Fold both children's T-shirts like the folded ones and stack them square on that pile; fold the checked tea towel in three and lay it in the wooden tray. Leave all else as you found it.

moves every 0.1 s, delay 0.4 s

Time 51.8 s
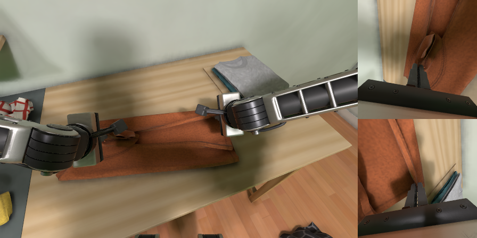C552 R532610341492577563489437577004e597529297 L448603317491577563511563423003e387530281 E500552

hold
R500500495498500500500 L501502495496500499500
R501501491495500499500 L502505489491500499500
R501502490494500499500 L502506486488500499500
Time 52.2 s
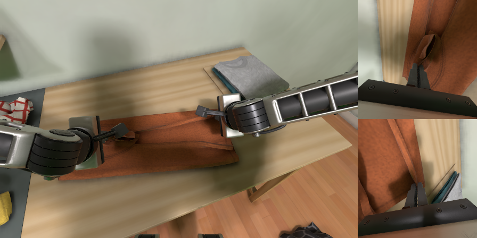C552 R532610341491577564489436576004e598530297 L448604317491577563511564424003e387531281 E500552

R501502491495500499500 L502505488489500499500
R501501494497500500500 L502503492493500499500
hold
L500500500
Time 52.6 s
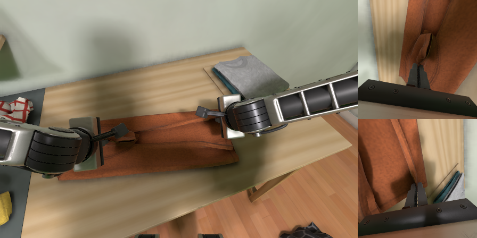C552 R532610339492580560489440579004e598529297 L448605314492582557511557419003e387531280 E500552

hold
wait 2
R500500500500500500512 L500500500500500500512
hold
hold
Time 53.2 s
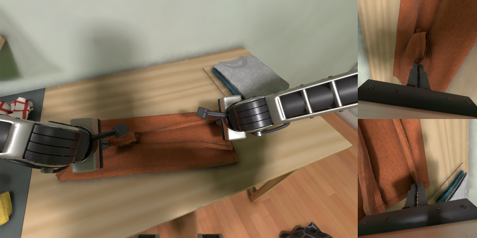C552 R533611337492582557489443581004e598528296 L449606312493587549512550414003e387529280 E500552

hold
hold
hold
hold
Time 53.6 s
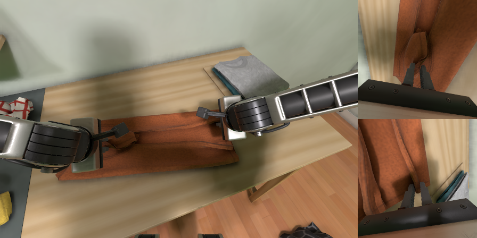C552 R533611337492582557489443581016e598528296 L449606312493587549512550414015e387529280 E500552

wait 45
R501501492496500499500 L501501493496500499500
R502501484491500498500 L503502485492499499500
R503500480486500498500e498485501 L503501481488499498500e501498501
R503500480483500498500e495481502 L502501481485500498500e498492499
R502497485482500498500e495482502 L498497485484498497500e497488494
R501492492482500497500 L495492491485496497500
R500485496482500497500 L493486495485495497500
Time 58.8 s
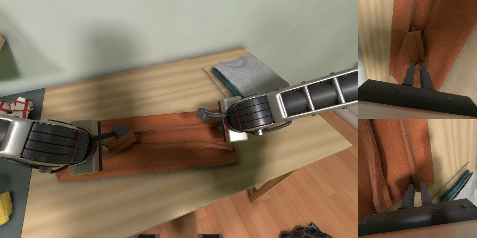C552 R533611332494587549488450586016e598527296 L450607308494590542513543411015e387529280 E500552

R500480496481500497500 L493481497485494497500
R501478496482500498500 L493479499486493497500
R500478496484498498500 L493480502487492497500
R498479497490494499500 L493482506492489498500
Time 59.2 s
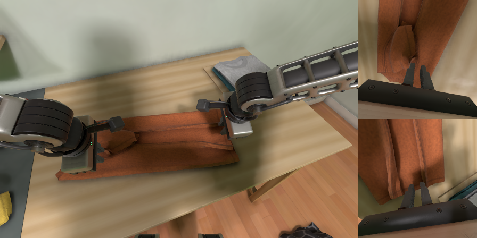C552 R534609327497597525486475596016e596519297 L448604302497598521518521404015e385525278 E500552

R498481499496489500500 L492485509497484499500
R498482501499487500500 L489486512499482500500
R496481501500487500500 L487487514500481501500
R495482501500487500500 L485488518500481501500
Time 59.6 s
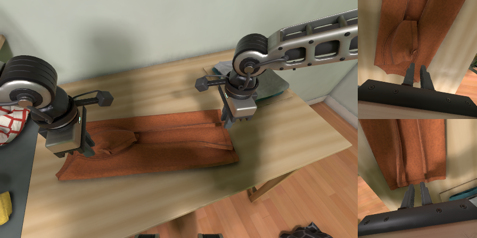C552 R534599325500600501483499599016e594514298 L445596303500600501529501404015e382520274 E500552

R494482501500487500500 L484489520500482500500e499493496
R493482503500487500500e494489500 L483489523500482500500e499494498
R493482502500487499500e494489501 L481489525500482500500e501497499
R492482502500487499500 L480491527500482500500
